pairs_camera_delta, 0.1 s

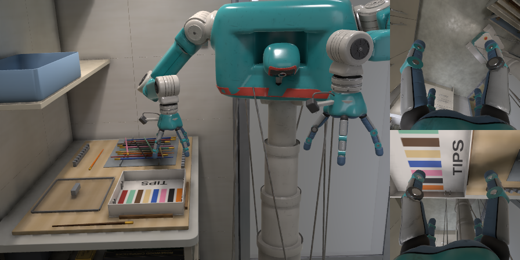R -78 64 1382, 5 96 28, 71 -23 67, 126, tips 0 -73 123, 72 0 123, 0 72 123, -72 0 123. L 316 39 888, 4 95 30, -94 -7 34, 126, tips 0 73 123, 73 0 123, 0 -73 123, -73 0 123. Base. Camera 1387, -4 -96 -29

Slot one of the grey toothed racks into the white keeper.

R: position x=+1 y=+0 z=+2 grip=-4 thumb thumb_x=+0 thumb_y=+8 thumb_z=+0 index index_x=-8 index_y=+0 index_z=+0 middle middle_x=+0 middle_y=-8 middle_z=+0 ring ring_x=+8 ring_y=+0 ring_z=+0 | L: position x=+0 y=+0 z=+0
